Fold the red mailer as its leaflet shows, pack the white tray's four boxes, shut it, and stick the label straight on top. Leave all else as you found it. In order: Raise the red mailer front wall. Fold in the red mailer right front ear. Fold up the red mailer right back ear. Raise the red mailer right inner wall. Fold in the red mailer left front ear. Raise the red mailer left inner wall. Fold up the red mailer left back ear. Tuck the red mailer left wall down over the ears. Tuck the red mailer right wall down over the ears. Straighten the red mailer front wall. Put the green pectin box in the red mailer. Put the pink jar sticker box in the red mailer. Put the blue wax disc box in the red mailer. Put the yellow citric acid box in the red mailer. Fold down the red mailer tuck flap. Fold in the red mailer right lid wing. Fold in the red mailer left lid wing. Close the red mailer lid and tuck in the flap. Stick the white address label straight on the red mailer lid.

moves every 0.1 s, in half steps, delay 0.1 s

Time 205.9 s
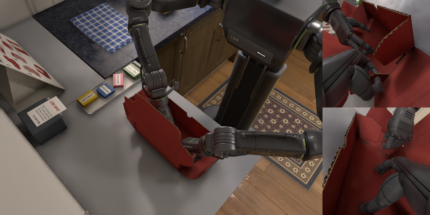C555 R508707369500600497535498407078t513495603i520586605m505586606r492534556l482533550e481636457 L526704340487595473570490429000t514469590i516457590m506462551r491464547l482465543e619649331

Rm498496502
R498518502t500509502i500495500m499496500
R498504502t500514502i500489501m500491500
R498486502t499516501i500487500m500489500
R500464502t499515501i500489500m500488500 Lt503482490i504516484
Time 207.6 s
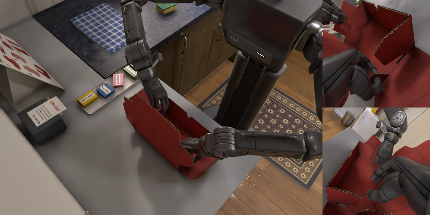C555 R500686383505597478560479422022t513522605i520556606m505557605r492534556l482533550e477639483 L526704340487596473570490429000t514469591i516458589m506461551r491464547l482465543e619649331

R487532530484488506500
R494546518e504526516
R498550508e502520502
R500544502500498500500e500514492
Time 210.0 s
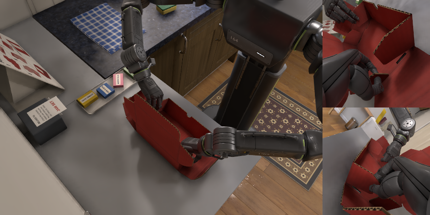C555 R498697387505595470566474429000t513534604i521543606m505544604r492534552l483533547e478645487 L526704340487595473570490429000t514469591i517458589m506461551r491464547l482465543e619649331

R494506494512496488500
R492510490518494480500i494482491r500500498l500500498
R490512488520492478500
R488516486523490474500
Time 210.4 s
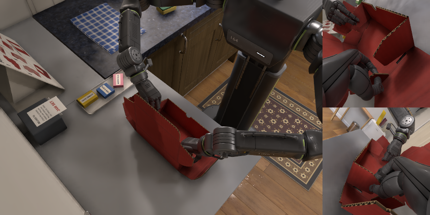C555 R496698386514597478565474429000t513534604i521543606m504544604r492533550l482533544e478647483 L526704340487595473570490429000t514469591i517458589m506462551r491464547l482465543e619649331

R486518486527490473500r500501498l500501499
R488520488525490474500
R492520492518492478500
R496518496510494486500
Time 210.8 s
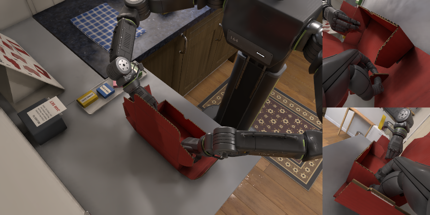C555 R495701384530595493565474429000t513534604i520543606m504543604r492534548l482534543e479650473 L526704340487595473570490429000t514469591i517458589m506462551r491464547l482465543e619649331

R500516498
hold
R502510502i494481490m500489493r499501499l500501500
R502510502502500500500
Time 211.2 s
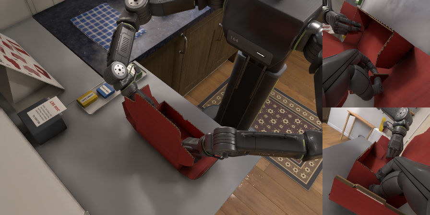C555 R495702384533594495566473429000t513534604i520543606m504543604r492535548l482534543e479651471 L526704340487595473570490429000t514469591i517458589m506461551r491464547l482465543e619649331

hold
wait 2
Lt502488495i503512490
Lt501497499i501503498m500500501
Lt500501500i500499500
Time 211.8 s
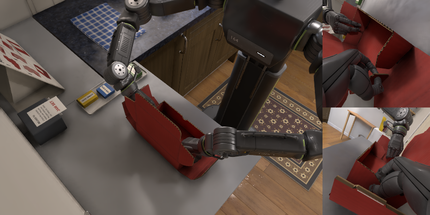C555 R495702384532595495566474429000t513534604i520543606m503543604r491535547l482535543e479651471 L526704340487596473570490429000t514470591i517458589m506461551r491464547l482465543e619649331

Lt500502500i500498500
Li499497500
Lt500502499i499497500
Lt500506500i499492501m500500503r500500501l500501502
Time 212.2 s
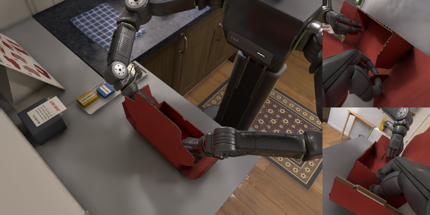C555 R495702384532595495566474429000t513534604i520543606m503543604r491535547l482535543e479651471 L526705340487596473570490429001t514472591i516456589m506461551r491464547l482465543e619649331

Li499492502m499501505r500502505l501502503
Lt501503500i499494502m499502511r500501503l500501504
Lt501499499i499497501m499502513r500502504
Rt503528485i494480490r500501500 L500498498m500501509r500502504l500500501
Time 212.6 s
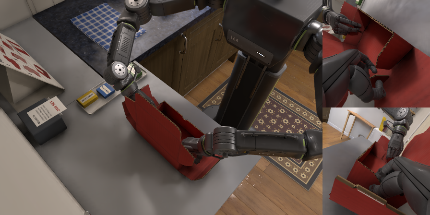C555 R495702384532595495566474429000t513534604i520543606m503543604r491535547l482535543e479651471 L526704340487596473570489429009t515477591i515447591m505464561r491465550l482467547e619649331

L500480498m500500504r500502505l500500501
L502460498506498498500t500499500m500500499r500501505l500500501
L506438500518494498500r500500504
L514424504530490499500r500499501l501500501
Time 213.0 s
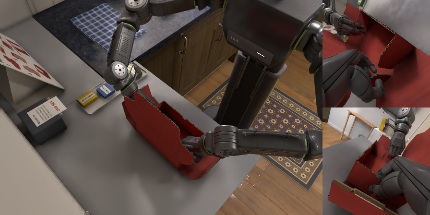C555 R495702384532595495566474429000t512534604i520543606m503543604r492536547l482535543e479651471 L526701340488596475570490429008t515475590i515446591m505464563r492467555l481467548e619648331

L520416504540488501500l501500501
L528414503544488505500l500500501e534484495
L534418499544490513500l500500501
Ri494479489 L542424491544490519500
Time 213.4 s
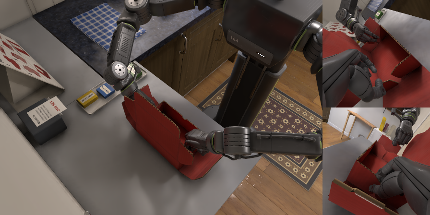C555 R495702384532595495566474429000t512534604i520543606m503543604r492536547l482535543e479651471 L530687341488599496575506434007t515475590i515446591m505464562r492466556l482467549e624645330

L552434483542490523500
L563446469539490527500
L577462448535490531500
L583476434529488533500
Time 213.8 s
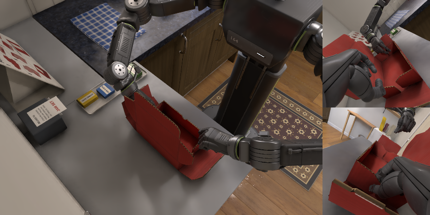C555 R495702384532595495566474429000t512534604i520543606m503543604r492536547l482535543e479651471 L540675338472594520575534444007t515475590i515446591m505464562r492466556l482467549e640647331

L573488437521490526500e572514517
L555494453514492518500
L529498475508496510500
hold
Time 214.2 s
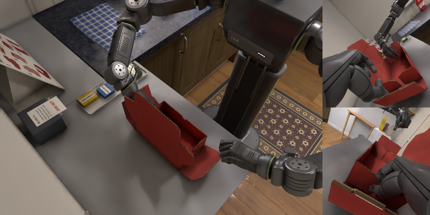C555 R495702384532595495566474429000t512534604i520543606m503543604r492536547l482535543e479651471 L550673329459587527573549452007t515475590i515446591m505464562r492466556l482467549e649649333

Rt502528485m501489494
hold
Rm500490495
Rm498494497
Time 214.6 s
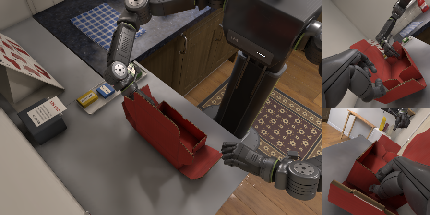C555 R495702384532595495566474429000t512534604i520543606m507543605r492536547l482535543e479651471 L550673328458586528572550453007t515475590i515446591m505464562r492466556l482467549e651649334

hold
Ri494479488m499491495
L498498504
hold
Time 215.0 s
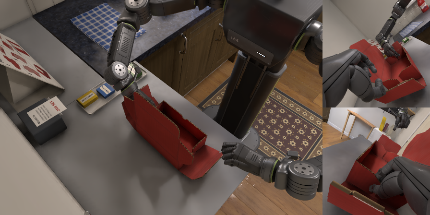C555 R495702384532595495566474429000t512534604i520543606m507543605r492536547l482535543e479651471 L550673328458587528572550453007t515475590i515446591m505464562r492466556l482467549e651649334

Rt503528485m497493497
hold
Rm498492496
Rm499490494
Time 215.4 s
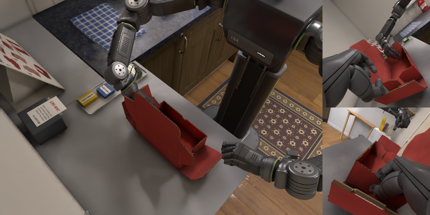C555 R495702384532595495566474429000t512534604i520543606m505544605r492536547l482535543e479651471 L550673329458587528572550453007t515475590i515446591m505464562r492466556l482467549e651649334

hold
Lt500501502i500498503m500500501
Rm501488493 Lt500508509i499489511m499499513
Lt500521514i501477514m499484533
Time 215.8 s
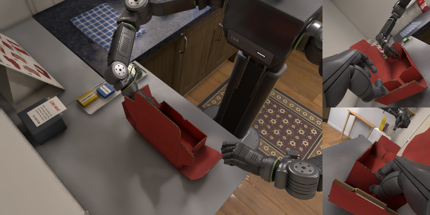C555 R495702384532595495566474429000t512534604i520543606m502543605r492536547l482535543e479651471 L550673329458587528572550453009t515476592i515445594m505464563r492466556l482467549e651649334

Lt500530511i504471509m499458539
Rm498492496 Lt499526503m501451526
R500508504m498493497 Lt498515499i504489499m501466509
Rm498492496 Lm501483500
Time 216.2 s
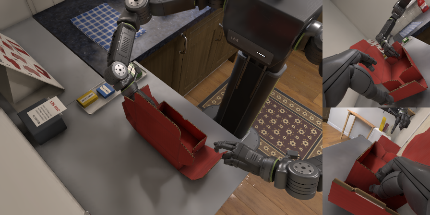C555 R495702384532595495566474429000t512534604i520543606m506544605r492536547l482535543e479651471 L550673329458587528572550453080t514508604i518413605m505417606r492466556l482467549e651649334

Rm499491494
Lt500501500
L500500502t500493501i501503500m500504500l500501501
Rm498492496 L502504500t500489501i501509500m500510500
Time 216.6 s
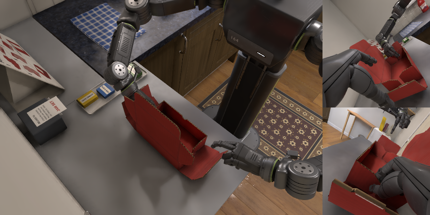C555 R495702384532595495566474429000t512534604i520543606m507543604r492536547l482535543e479651471 L550673329458587528572550453080t513509604i520414605m505412605r492466556l482467550e651649334

L506512498502500502500t500488501i500510500m500513500
L512524492502500504500i500507499m500512500
L516536488504500506500i500508499m500511500
L522550482506500508500t500497499i500504500m500505501
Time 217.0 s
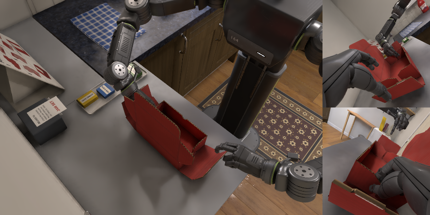C555 R495702384532595495566474429000t512534604i520543606m507544605r492536547l482535543e479651471 L552676327457585529571552453057t513496606i520426605m505428605r492466556l482468550e652651334

L526560481508500510500t500497498i500505500m500504500
L530566481508500512500t500501500i500501500m500501500
L526570483506500510500t500497500i500505500m500504499r500500499l501499499
L516572490506500508500t500498500i500501500m500501500r500499500l501500500e494552514
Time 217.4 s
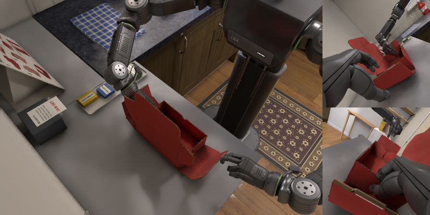C555 R495702384532595495566474429000t512534604i520543606m507544605r492536547l482535543e479651471 L556687324451581533568559456051t513495605i520431605m505432605r492466555l482467550e653656336

L504572502504500506500r500499500e488562516
Rt504528485m497491495 L486564518502500504500t500497499m500499500r500500501e482562518
L473548527t500497500i500502500m500501500r500501500
L467518531500502500500t500490499i500506499m500505499r500500498l500500498
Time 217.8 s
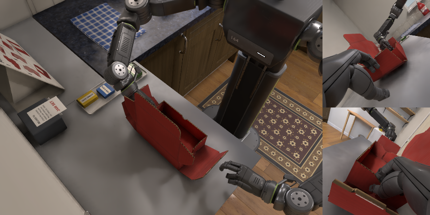C555 R495702384532595495566474429000t512534604i520543606m503544605r492536547l482535543e479651471 L555698325449579534566562457046t513491604i520432605m505432605r492466556l482468550e651666339

Rm501489493 L469492531500504500500t500499500i500499500m500499500r500500499l500499500
L469472529500506500500i500498500
L465466531500510500500r500500501l500500501
Rm503488493 L457464539500512500500i500499500
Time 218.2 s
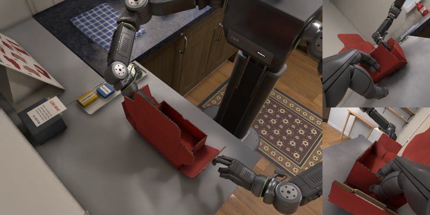C555 R495702384532595495566474429000t512534604i520543606m501543604r492536547l482535543e479651471 L550695330450579536564562455044t513489604i520432605m505432605r492466555l482467550e648666338

L449466545500512500500
L445474553500512500500m501498500
L443482555496510500500m501500500e456500491
Ri494478488m501489493 L445492553488508496500
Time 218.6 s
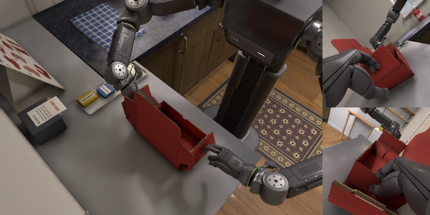C555 R495702384532595495566474429000t512534604i520543606m503543605r492536547l482535543e479651471 L541691338453579539561561450045t513490604i520433605m506431605r492466555l482467550e642667337

L449498549478504492500i500498500
L455504545470500487500
Rm500490495 L461508543464496487500
L467510537462492491500
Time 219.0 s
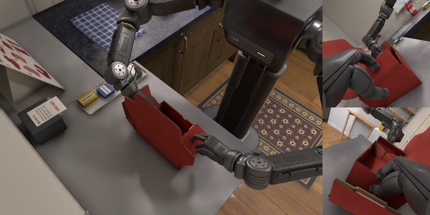C555 R495702384532595495566474429000t513534604i520543606m505543605r492536547l482535543e479651471 L534691345458585530563552442046t513490604i520431605m506431605r492466555l482467550e637665336

Rt503528485m498492495 L475512534460490495500
Rm497493496 L483514526458490495500
Rm498492495 L490516520456490495500t500499500m499500500
Rm500490494 L494516514456492493500t500494500i500503500m499503500l500500499e492464488
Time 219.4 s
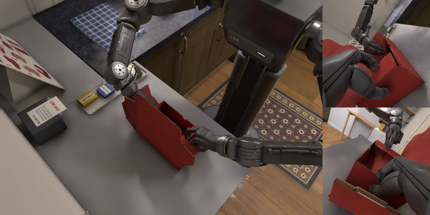C555 R495702384532595495566474429000t512534604i520543606m505544605r492536547l482535543e479651471 L530694350460592503569532435046t513490604i520430605m506431605r492466555l482467550e636660334

L498516510456492493500t500488499i500506500m500505499r500500497l500500498
L500518506458494493500t500487498i500507500m500506499l501500498
Rt504528485m497493496 L502518504460496495500t501494499i500503500m500501500l501500498
L502520502466498493500t502494499i500503500r500500498l500500498
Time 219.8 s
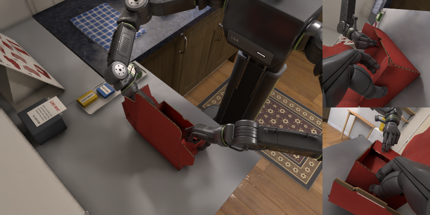C555 R495702384532595495566474429000t512534604i520543606m507543605r492536547l482535543e479651471 L530697350464591479572513432037t512484604i520434605m505437604r492466553l483467548e634655332

Rm498491495 L500520500472500491500t502491499i500506499m500503500
L500518498486500492500t502490499i500506499r500499498l500499498
L498518496498500494500t502489499i499506499m500505499
L500514494508500500500t502488498i499506500m500505499r500499498
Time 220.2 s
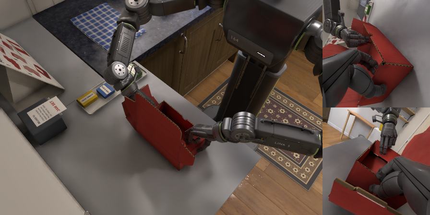C555 R495702384532595495566474429000t512534604i520543606m506543605r492536547l482535543e479651471 L531699349467589468573503431030t512481604i520438604m505439604r492466551l482466546e633655332

L502512494514500508500t502487498i499506500m500505499l500499499
L506508494518500514500t502486497i500506499m500504499r500499498l500499498
L506508494520500520500t502485496i500507498m500504499
L506506492522500522500t503485496i500508498m500505499r500499498
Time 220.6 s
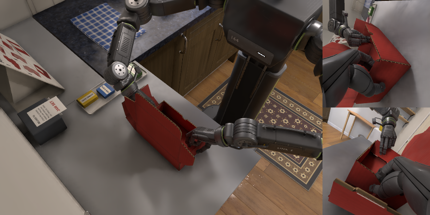C555 R495702384532595495566474429000t512534604i520543606m507543605r492536547l482535543e479651471 L532700348462589476572513432019t512475603i520442604m505444603r492465548l482465544e637656333

L506506494524500524500m500505499l500500499
L508506492522500518500
L508506490518500514500t504489498i499508499m499507498
L504504490512500508500t505490498m499508497
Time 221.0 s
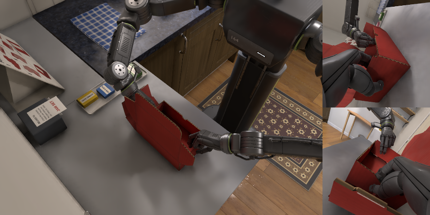C555 R495702384532595495566474429000t513534604i520543606m507543605r492536547l482535543e479651471 L532701347451587487570529434016t511471602i520442605m505443605r492464547l482465543e642659334

L502504494t505492498i498510498m499510496
Lt505493498m500511495
hold
hold
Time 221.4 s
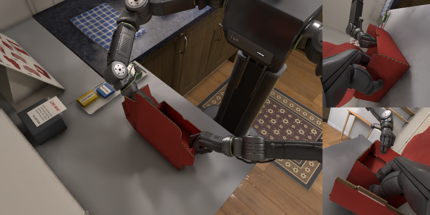C555 R494702384532595495566474429000t513534604i520543606m507543605r492536547l482535543e479651471 L533701347450586490569532435015t511470602i520442605m506443605r492464547l482465543e642660335

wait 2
L502512496
L502518494500500500500t506494499i499510497m499511495
L502526494498500498500
L502528496494500492500
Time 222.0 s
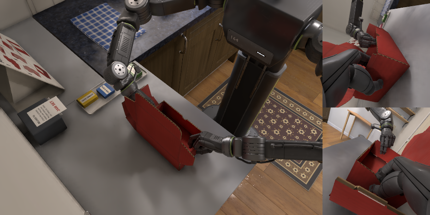C555 R494702384532595495566474429000t513534604i520543606m507543605r492536547l482535543e479651471 L533701347449586489569532435015t512470602i520443605m506443604r492464547l482465543e643661335

L502530496490500486500t502490497i499507498m499507498e484490494
Rt505528485i494478488 L500530498486500480500
L500532498484500476500
L498532500482500476500t502490497i499508498m500508498
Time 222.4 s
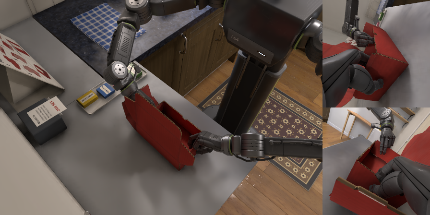C555 R494702384532595495565474429000t513534604i520543606m507543605r492536547l482535543e479651470 L533701347454587483570524433013t512469602i520444605m505444604r492463546l482465543e640657333

L498532500483500474500
L498530500483500474500i499507499m500507498
L498528500483498474500t502490497m499505499
L498524500480498476500i500504500
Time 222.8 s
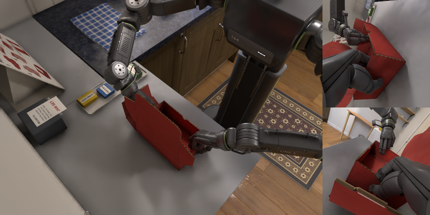C555 R495702384532595495566474429000t513534604i520543606m507543605r492536547l482535543e479651470 L533702347466590473572507431005t511468602i519450604m506449603r492463546l482465543e635655332

L498524500482498476500t503489497i500504499m499505499r499500501
L498524502484500478500t503489496i500505498m500506498
L498522500486500480500
L498520500488500482500t503488496
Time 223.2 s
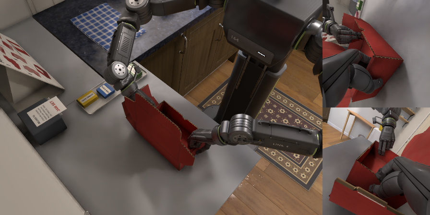C555 R494702384532595495566474429000t513534604i520543606m507543605r492536547l482535543e479651470 L533703347477590463573491432005t511468603i519451604m505451603r491464545l481465543e630653332

Rt505528485m498490494 L500518498492500488500
L502518498496500492500
L502516498
hold
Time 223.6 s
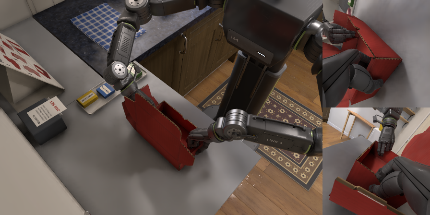C555 R494702384532595495566474429000t513534604i520543606m507543605r492536547l482535543e479651471 L532703347482589458572483433005t511469603i519451603m505452603r491464546l481465543e627653331

hold
Rt503515494i497489495m498495497 L502508500506498502500
R502506502t500499500i500499500m501500500 L502502502508498506500
R502492502i500501500m501501500 L502500502508498506500
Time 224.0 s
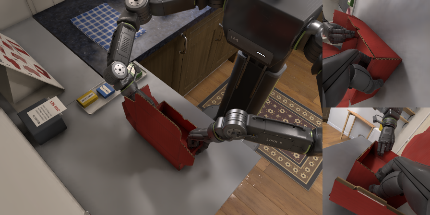C555 R494702384532595495566474429000t513533604i520544606m507544605r492536547l482535543e479651471 L532703347481589459572484433005t511469603i519451603m505452603r491463546l481465543e627653331

R502472502500500500500t500499500i499501500m501501500
R502444506496504504500t500499499i500504500m500502499e494470522 Lt503486495
R500420512490508510500t501499500i500503500m500503500e489454536 Lt502485494i499505499m500504498
R494402522484514512500t501494499i501511498m500510500r500500501l500500501 Lt502486495
